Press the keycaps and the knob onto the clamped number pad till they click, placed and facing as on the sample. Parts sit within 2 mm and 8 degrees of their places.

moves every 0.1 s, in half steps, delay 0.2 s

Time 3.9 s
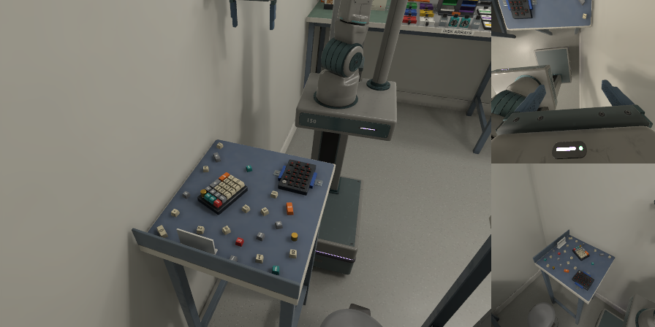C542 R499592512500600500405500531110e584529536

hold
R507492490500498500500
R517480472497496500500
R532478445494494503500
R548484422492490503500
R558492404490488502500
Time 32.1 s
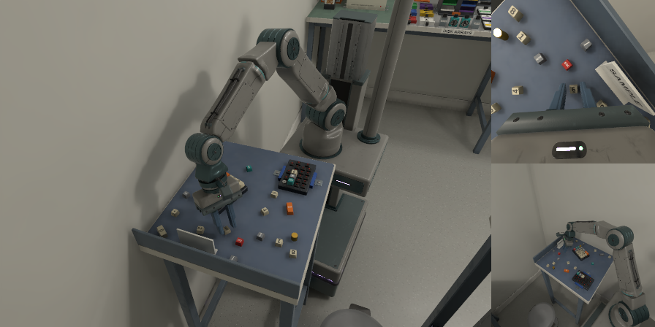C542 R479676380517595474416500445027e515589464

R500500500500500500473
hold
hold
hold
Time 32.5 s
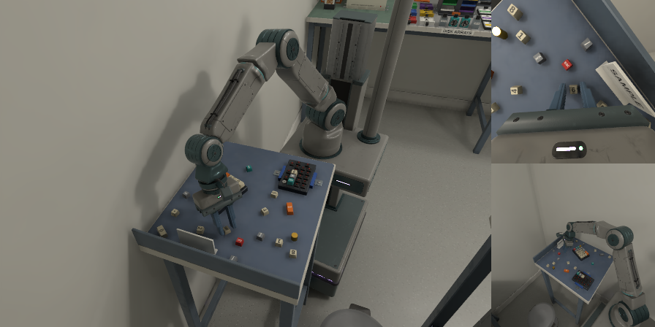C542 R479677380517595474417500444025e515589464

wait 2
R500466500
R503436502500502500500
R517438518500510500500
R537466536500522500500
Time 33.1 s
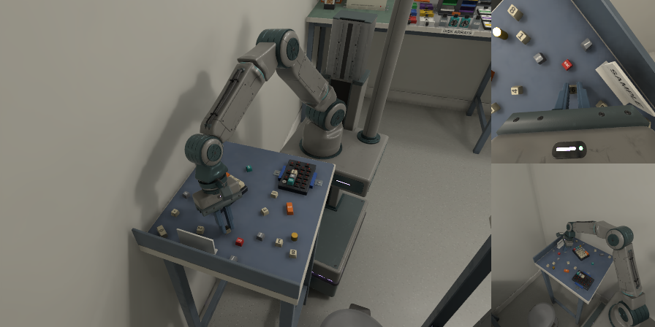C542 R479675380517595474417500445014e516589464

R562486563500536500500
R586494587500546500500
R598498601500550500500
R600500605501552498500
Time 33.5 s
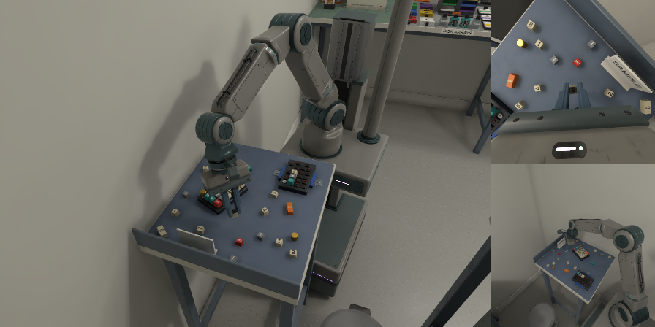C542 R486666387513595472409500458014e526580472

R600502605501552498500
R600502605503552499500
R599506604503552499500
R594508599503550499500
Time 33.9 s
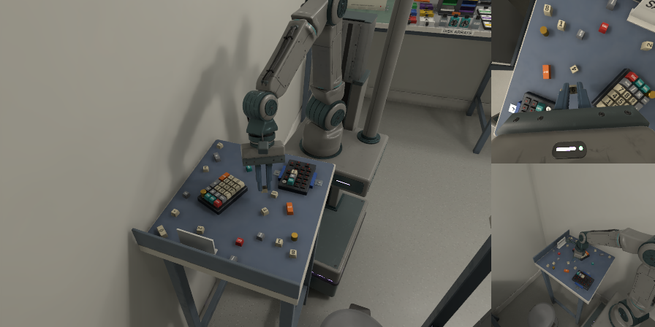C542 R507665409501595468400500495014e553569491

R574508579503540499500
R550508553501530498500
R522506525501516498500
R506502509
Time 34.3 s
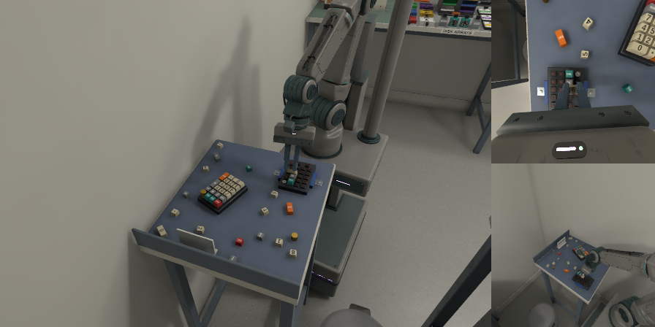C542 R525666429490595470404499529014e578570509

hold
hold
hold
hold
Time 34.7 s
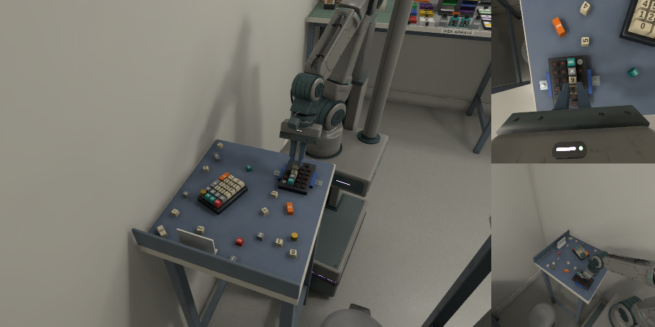C542 R528667432489595471407500536014e582571512

R500510500
R502518501
R502522501
R500518500
R500520500
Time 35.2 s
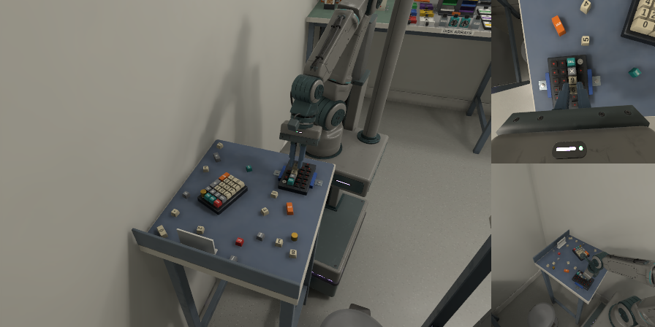C542 R528669432489595471407500536014e581570511

R500524500
R500524500
R500522500
R500510500
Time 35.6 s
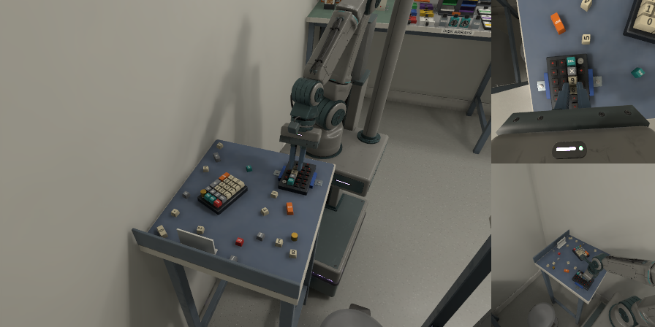C542 R528671432488595470407500536014e580570510

R500498500
R500496500
R500494500
hold
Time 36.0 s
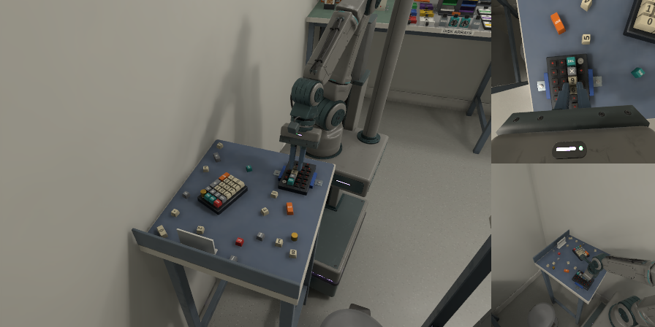C542 R528671432489595471407500536014e580570510

hold
R500494500500500500510
R500494500500500500507
hold
hold
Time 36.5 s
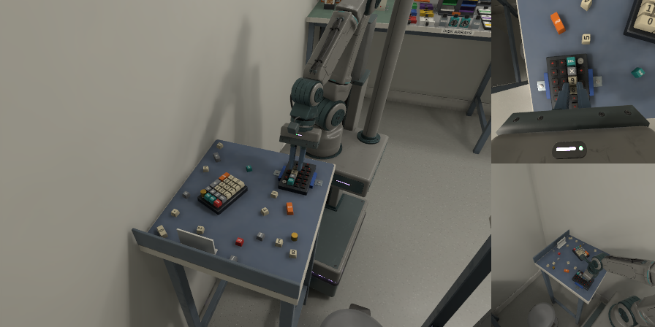C542 R528671432489595471407500536015e580570510

hold
hold
R500486500
R497472501500502500506
R482474503500510500500
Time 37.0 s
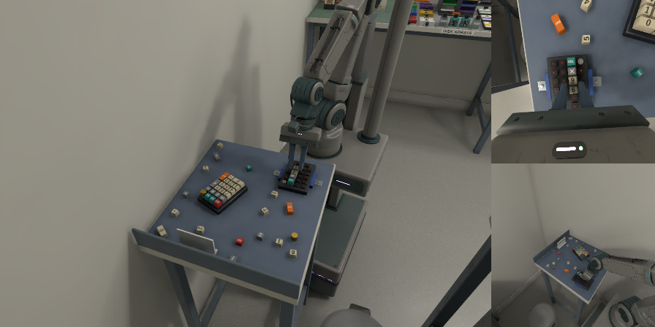C542 R528670432489595471407500536021e581570511

R457484505500522500500
R422494509500536500500
R396498514500548500500
R383500516500552500500
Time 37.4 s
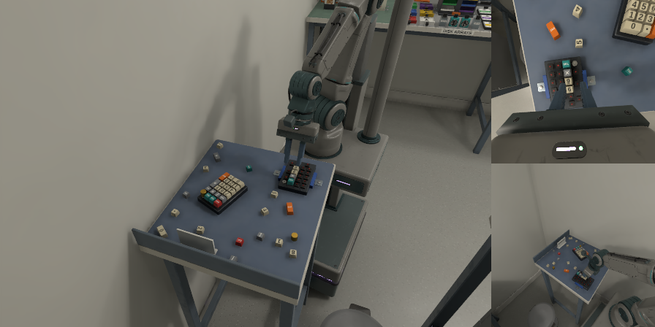C542 R524666433487595472410500543027e582571511

R380500517500552500500
R379500518501552503500
R379500518501554503500
R380500517501554503500
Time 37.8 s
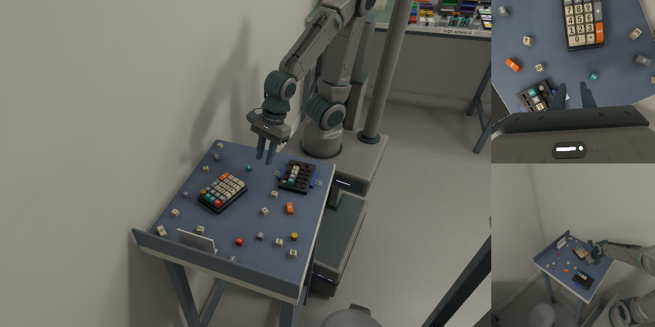C542 R501665436479595478430501572027e571568502

R380504517499554502500
R380522517499552502500
R386538518500550500500
R412544515502542501500
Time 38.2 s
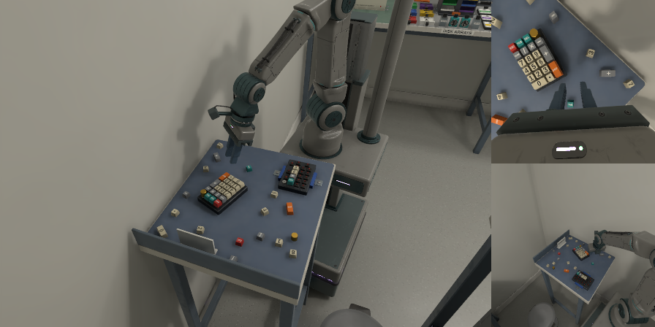C542 R476666439472595488463500593027e554569495

R441538509501532503500e435518484
R472522504
R490508501499506502500
hold
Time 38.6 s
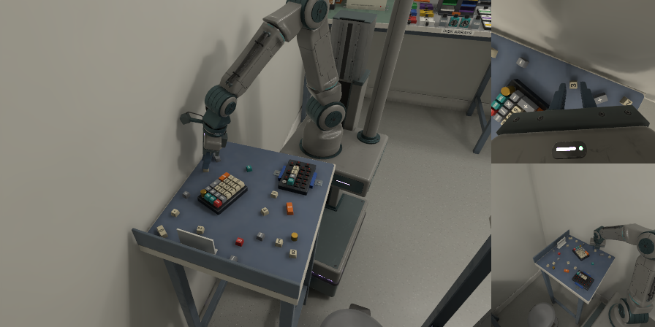C542 R457674442470595498493500600027e536573490

hold
R500506500
R503512499
R504512498
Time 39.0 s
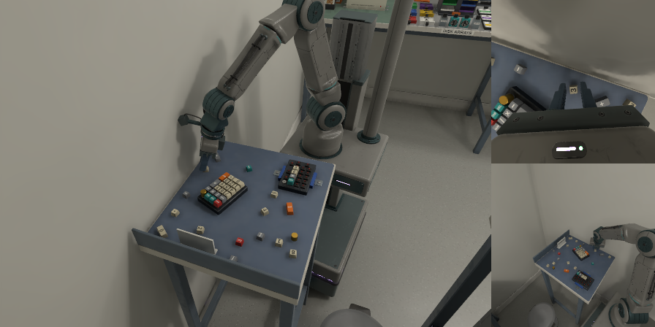C542 R456675442469595499495500600027e534573490

R501504498
hold
R500500500500500500473
hold
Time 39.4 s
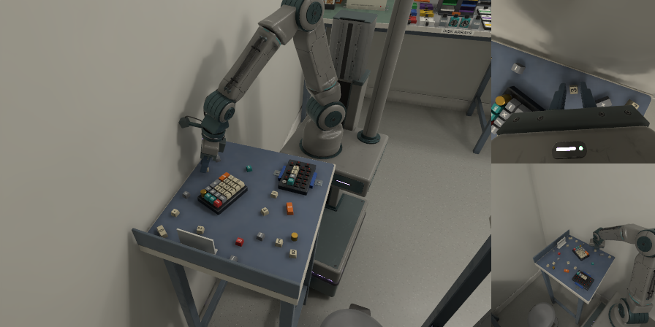C542 R456677442469595499495500600027e533573489

hold
hold
hold
hold
hold
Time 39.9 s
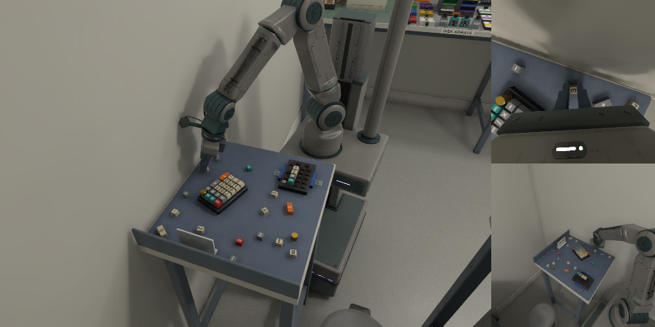C542 R456677442469595499495500600014e533573489

hold
R500466500
R504436500
R526438499500504500500
R550466498501510498500
R589486495500516500500
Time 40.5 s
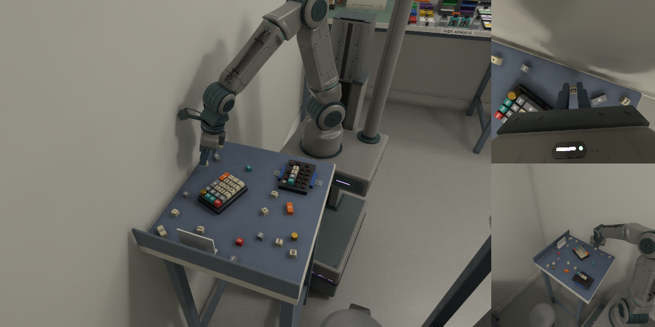C542 R457668442469595498495500600014e537572490

R622496494500520500500
R643498495500522500500
R644500493501524498500
R644502493501524498500
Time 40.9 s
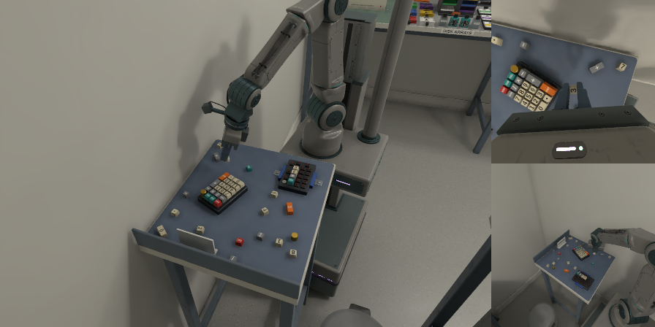C542 R478665441469595502507500600014e551569493

R645502492500524500500
R646504494500522500500
R639506495501522498500
R608508495499518497500e540506515
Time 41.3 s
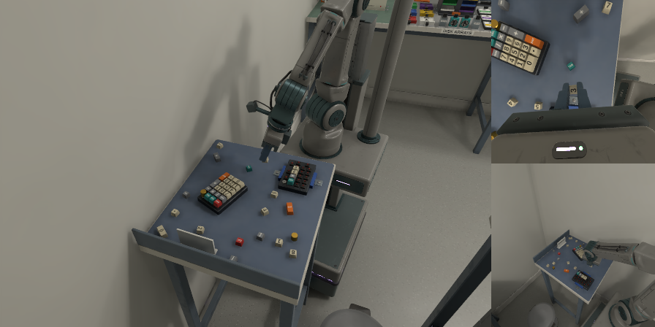C542 R508666440469595507524500597014e568568499

R573508495499514497500
R537504497
R513502498
hold
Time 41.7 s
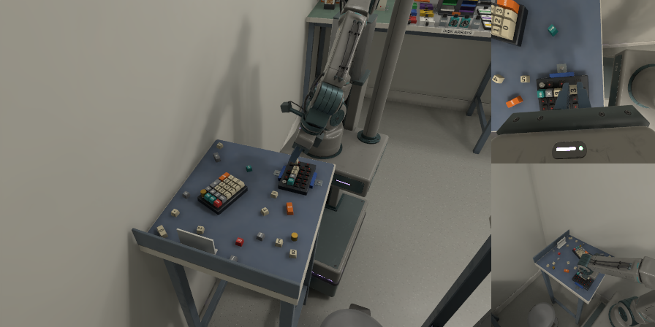C542 R527667439471595511535500594014e577569503

hold
R501510498
R503520499
R501518498
R500508500
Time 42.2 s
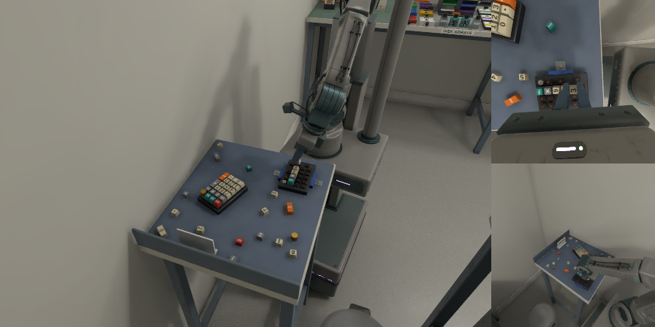C542 R529668439471595511536500593014e577569503

hold
R500500500500500500510
R500500500500502500505
hold
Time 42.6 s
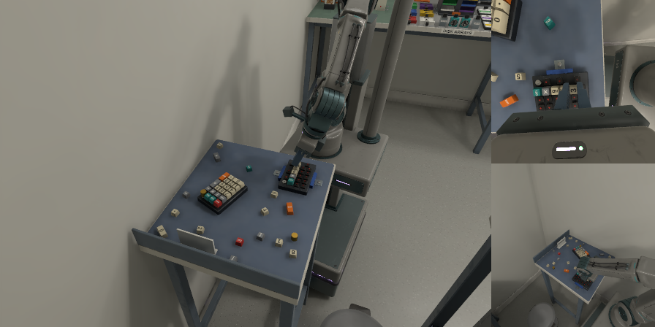C542 R529670439471595511536500593014e576569502

hold
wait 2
R500494500
R500490500
R500492500
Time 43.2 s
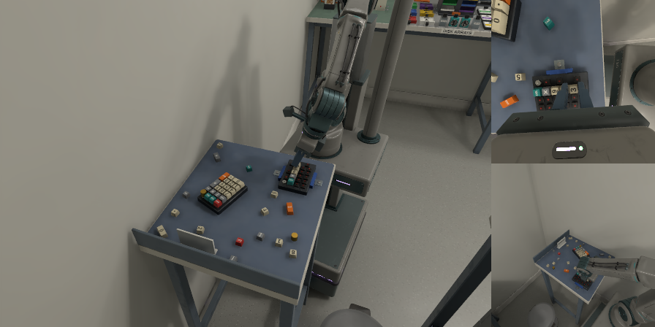C542 R529670439472595511536500593019e575569502

hold
hold
R500500500500500500481
hold
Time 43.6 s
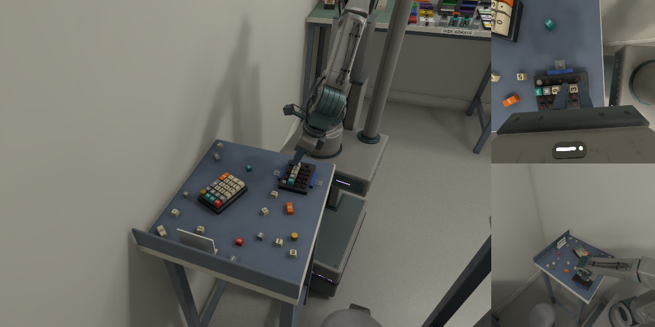C542 R529669439471595511536500593019e576569503

hold
hold
R499502502
R499508502
R500514500
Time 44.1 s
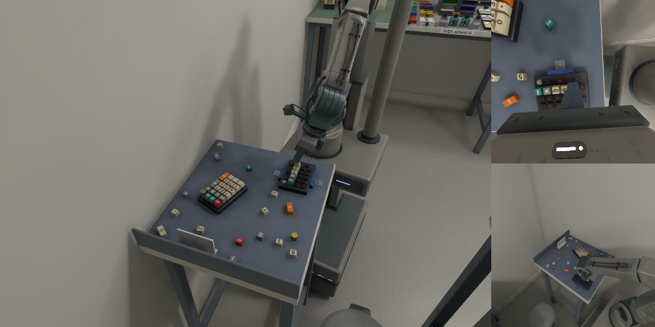C542 R529669439471595511536500593000e576569503

R500520500
R500522500
R498522499
R498522499
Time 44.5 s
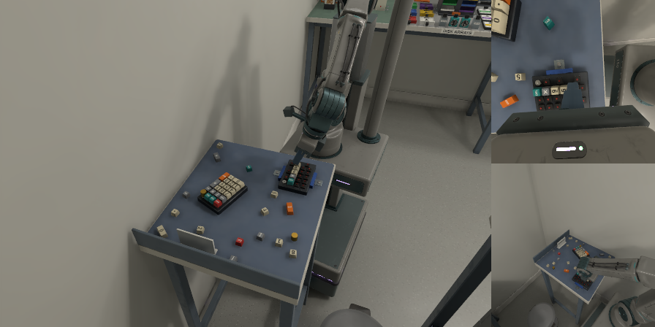C542 R530670439471595511536500593000e575569502

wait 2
R498506499
R498492499
R498478499
R497466501500500500527
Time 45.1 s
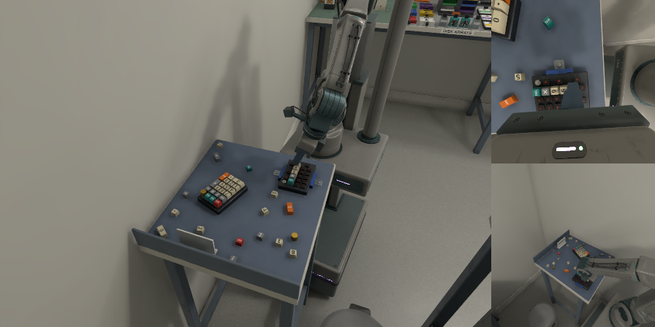C542 R530671439471595511536500593000e575569502

R483472494
R462484482
R429494467500502500500
R405496457500504500500
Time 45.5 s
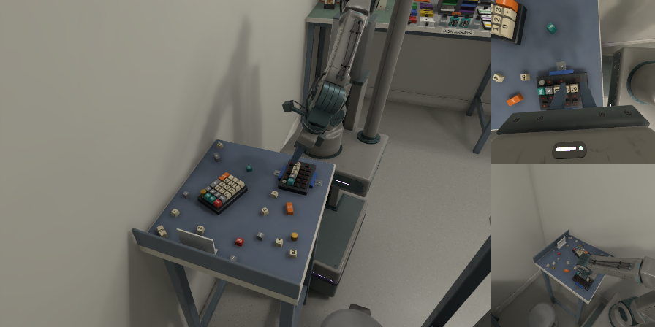C542 R528665439471595511536500593027e577569503

R391500453500506500500
R389500452499506502500
R387500451499504502500
R387500451499504502500
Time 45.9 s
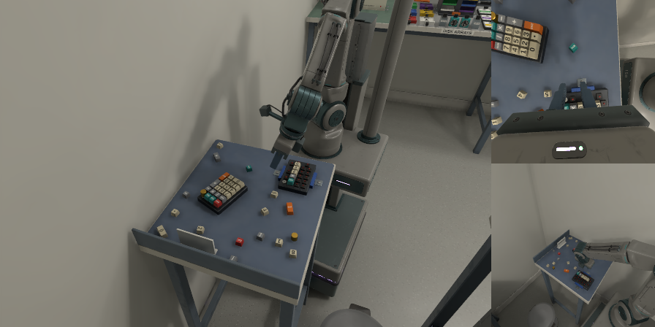C542 R510664430472595513539499592027e561568494

R389500452499504502500
R390498450499504502500
R390498450500504500500
R390500450500504500500e409546457
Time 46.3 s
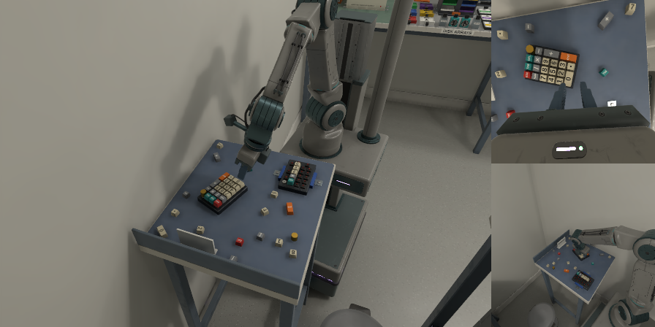C542 R487665420472595513542500591027e540572484

R390502450499504502500
R389506452499504502500
R390524450499504502500
R395544453499504502500
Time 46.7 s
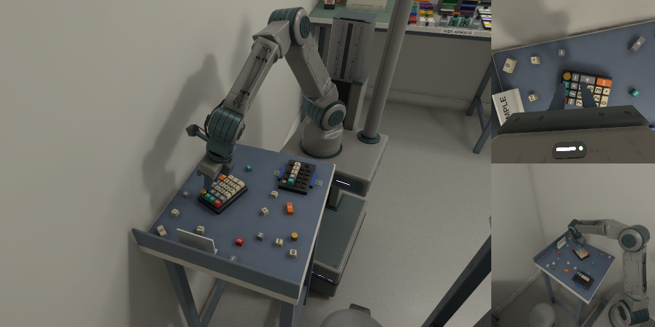C542 R464665410473595514545499589027e521582474

R417550464499504502500
R447542475
R475522487
hold
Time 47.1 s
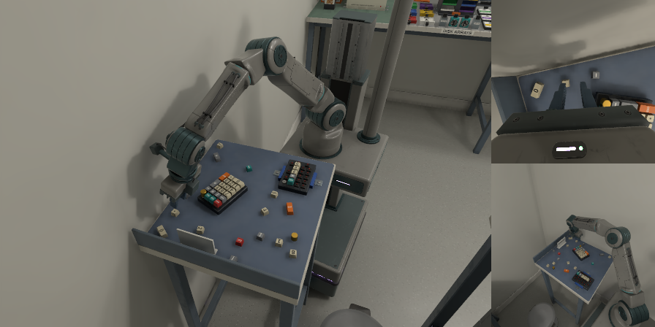C542 R442672400473595515548499588027e506596463

hold
R502498501500500500500
R500500500
hold
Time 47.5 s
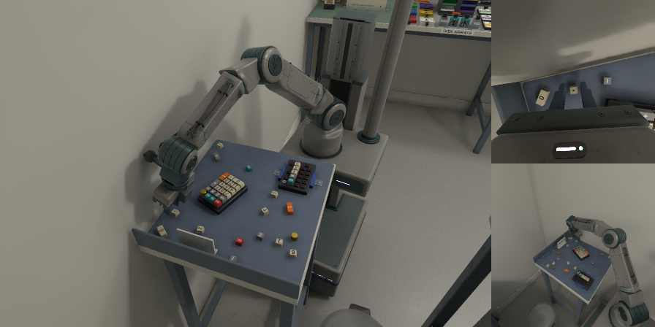C542 R439675399473595515548500588027e504600461

hold
R501506498
R502512497500498500500
hold
hold
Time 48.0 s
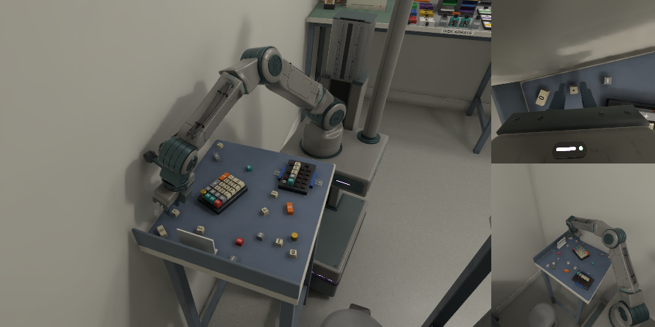C542 R439676398473595515548500588027e504600461

hold
R500500500500500500473
hold
hold
hold
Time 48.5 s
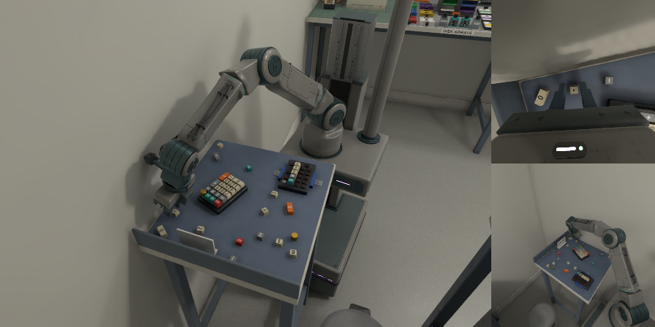C542 R439677398473595515547500588019e504600460

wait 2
R500460500e502494508
R503426502e509484512
R522428513
R548460522500498500500
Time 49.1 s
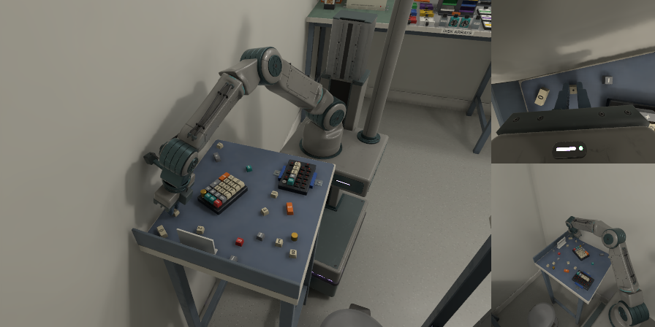C542 R439674398473595515547500588013e504600461

R581482540500496500500
R610492554500496500500
R626498562500496500500
R629500561501496498500
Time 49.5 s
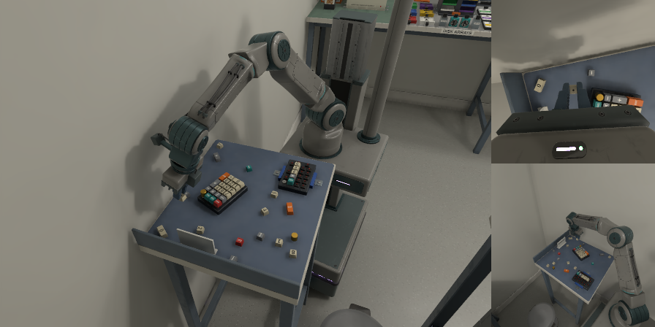C542 R449664403472595514546500589013e512590467

R630502564501496498500
R630502564501494498500
R631500562501494498500
R631500562501496498500
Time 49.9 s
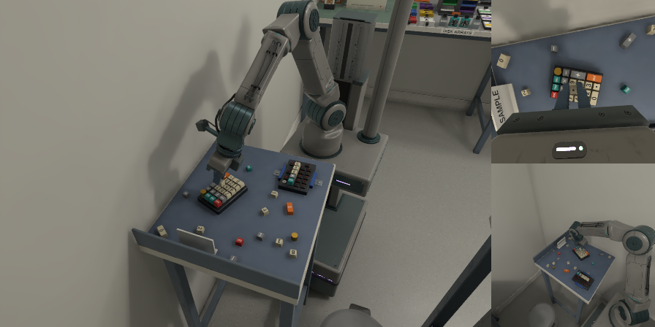C542 R475664416472595513543501590013e532575480

R631500562501496498500
R631502562501494498500
R629508561501494498500e624500561
R624514558501496498500
